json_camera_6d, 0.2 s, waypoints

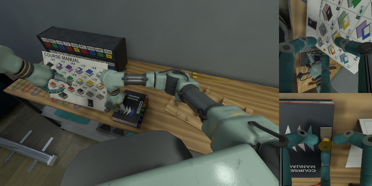R -126 84 684, -1 61 79, -69 -58 44, 30, tips 0 -23 132, 20 12 133, -20 11 132. L -365 -43 555, 26 25 93, -46 -82 35, 40, tips 0 28 147, 24 -14 146, -24 -14 146. Base. Head -13 52. Camera 648, 0 -61 -79
{"right": {"position": [-0.126, 0.084, 0.684], "rotation": [-0.728, 0.539, -0.423, -0.686, -0.578, 0.443], "gripper": 0.030, "thumb": [0.000, -0.023, 0.132], "index": [0.020, 0.012, 0.133], "middle": [-0.020, 0.011, 0.132]}, "left": {"position": [-0.365, -0.043, 0.555], "rotation": [-0.851, 0.516, 0.095, -0.458, -0.819, 0.345], "gripper": 0.040, "thumb": [0.000, 0.028, 0.147], "index": [0.024, -0.014, 0.146], "middle": [-0.024, -0.014, 0.146]}, "base": [0.000, 0.000, 0.000], "head": [-0.228, 0.909]}

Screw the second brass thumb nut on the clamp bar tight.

{"right": {"position": [-0.126, 0.084, 0.684], "rotation": [-0.160, 0.779, -0.607, -0.987, -0.128, 0.096], "gripper": 0.031, "thumb": [0.000, -0.023, 0.132], "index": [0.020, 0.011, 0.132], "middle": [-0.020, 0.011, 0.132]}, "left": {"position": [-0.365, -0.043, 0.555], "rotation": [-0.851, 0.516, 0.095, -0.458, -0.819, 0.345], "gripper": 0.040, "thumb": [0.000, 0.028, 0.147], "index": [0.024, -0.014, 0.147], "middle": [-0.024, -0.014, 0.147]}, "base": [0.000, 0.000, 0.000], "head": [-0.227, 0.908]}
